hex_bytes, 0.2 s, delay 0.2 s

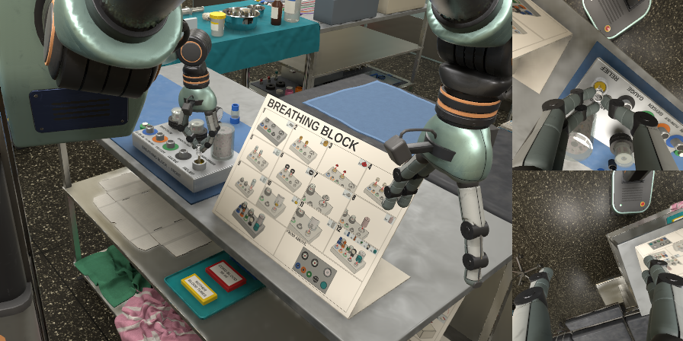R 227 373 512, 0 100 0, -35 0 94, 126, tips 0 -75 146, 12 74 147, -12 74 147. L -100 618 1163, 6 100 -3, -96 7 27, 3, tips 0 13 146, 12 -10 148, -12 -4 145. Base. Camera 736, 3 51 86, 100 -6 0

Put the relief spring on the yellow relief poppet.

8008008008008008000008008008008008008008008008007FF80A88C800800800FFF800800800800800800800800800800800800
